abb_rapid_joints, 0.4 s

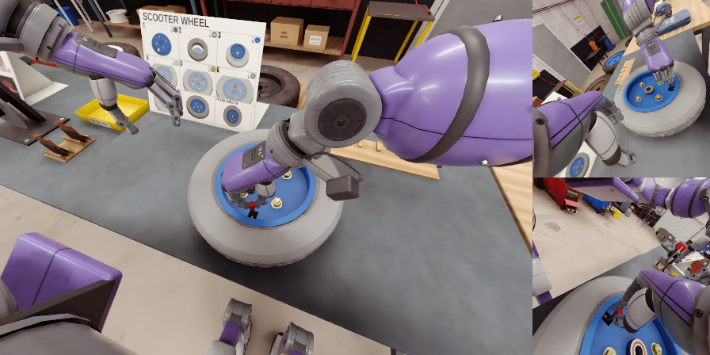R joints 129 21 -96 121 101 -47 -13, 315 102 109, 0 0 -100, -33 94 0, 2, tips 14 34 124, 16 56 125, 7 45 63, -10 43 56. L joints 150 99 -96 125 112 -75 -22, 373 317 197, 0 0 -100, -64 76 0, 60, tips 15 -9 124, 21 -85 125, 4 -84 125, -12 -85 122. Torso joints 342. Base. Head 19 55. Camera 179 24 411, 55 19 -81, 33 -94 0
T_ROB_R: MoveAbsJ [128.9,21.2,-96.5,121.1,101.0,-47.2,-13.3], vmax, fine, tool0;
T_ROB_R: g_MoveTo 1.6;
T_ROB_R: Set_thumb [13.6,34.0,123.7];
T_ROB_R: Set_index [16.4,56.2,125.0];
T_ROB_R: Set_middle [6.8,44.9,63.0];
T_ROB_R: Set_ring [-10.3,42.8,55.8];
T_ROB_L: MoveAbsJ [149.7,99.1,-96.4,124.8,112.4,-74.8,-22.0], vmax, fine, tool0;
T_ROB_L: g_MoveTo 60.1;
T_ROB_L: Set_thumb [15.2,-9.3,124.1];
T_ROB_L: Set_index [21.0,-84.5,125.0];
T_ROB_L: Set_middle [3.9,-84.4,125.2];
T_ROB_L: Set_ring [-12.5,-84.6,121.7];
Set_torso [341.8];
Set_base [0.0,0.0,0.0];
Set_head [19.1,54.5];

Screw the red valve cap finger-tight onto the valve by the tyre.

T_ROB_R: MoveAbsJ [132.9,22.1,-100.1,126.6,87.5,-42.6,10.5], vmax, fine, tool0;
T_ROB_R: g_MoveTo 0.0;
T_ROB_R: Set_thumb [17.6,40.9,121.8];
T_ROB_R: Set_index [17.0,51.0,123.1];
T_ROB_R: Set_middle [6.8,44.9,63.8];
T_ROB_R: Set_ring [-10.3,42.2,56.2];
T_ROB_L: MoveAbsJ [149.7,99.2,-96.5,124.8,112.4,-74.8,-22.0], vmax, fine, tool0;
T_ROB_L: g_MoveTo 60.2;
T_ROB_L: Set_thumb [15.2,-9.2,124.0];
T_ROB_L: Set_index [21.0,-84.7,125.0];
T_ROB_L: Set_middle [3.9,-84.5,125.2];
T_ROB_L: Set_ring [-12.5,-84.1,121.7];
Set_base [0.0,0.1,0.0];
